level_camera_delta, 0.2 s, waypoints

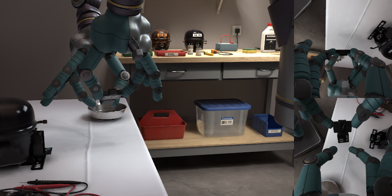R -134 225 958, 20 86 -47, -91 -2 -41, 43, tips 0 -37 232, 37 163 208, 0 35 234, -37 163 208. L -94 180 874, -17 91 38, -91 1 -42, 52, tips 0 42 231, 37 -124 233, 0 -39 234, -37 -124 232. Camera 359, 0 23 97, 100 -1 0

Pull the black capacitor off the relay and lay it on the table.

R502496492499498500511t500494500i500502498m500505500r500502498 L500500500500500500485t500460484i500500500m500559472r500499500
